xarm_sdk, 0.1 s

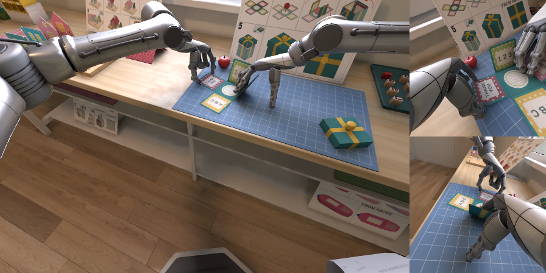R 581 -205 24, -24 25 -94, 70 71 1, 104, tips 9 -10 133, 25 111 135, 6 113 135, -10 112 131. L 714 -67 17, -22 -23 -95, -74 67 1, 39, tips 13 -14 128, 16 -91 130, 7 -47 74, -11 -43 66. Base. Head -5 51. Camera 132 -8 398, 63 -6 -78, -9 -100 0
right.set_servo_cartesian([581.4, -205.0, 23.9, 179.3, -20.1, 135.5])
right.set_gripper_position(850)
right.move_thumb(8.8, -9.8, 133.0)
right.move_index(24.7, 110.9, 135.3)
right.move_middle(6.4, 112.6, 135.5)
right.move_ring(-10.5, 112.4, 131.1)
left.set_servo_cartesian([714.1, -66.9, 17.1, 179.3, -18.3, -131.7])
left.set_gripper_position(319)
left.move_thumb(13.1, -13.9, 128.4)
left.move_index(16.2, -90.9, 130.1)
left.move_middle(6.6, -47.2, 73.7)
left.move_ring(-11.0, -43.4, 65.8)
base.move(0.0, 0.0, 0.0)
head.move(-5.3, 50.5)

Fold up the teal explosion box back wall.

right.set_servo_cartesian([580.5, -205.0, 22.3, 179.7, -20.3, 135.4])
right.move_thumb(9.0, -10.1, 133.6)
right.move_index(24.8, 112.4, 135.1)
right.move_middle(6.3, 112.7, 135.5)
right.move_ring(-11.6, 112.9, 131.2)
left.set_servo_cartesian([712.0, -70.3, 30.6, 179.6, -13.0, -131.8])
left.set_gripper_position(197)
left.move_thumb(13.0, -20.5, 126.8)
left.move_index(17.2, -81.4, 129.3)
left.move_middle(6.6, -47.2, 71.3)
left.move_ring(-11.0, -44.4, 63.4)
base.move(0.0, 0.1, 0.0)
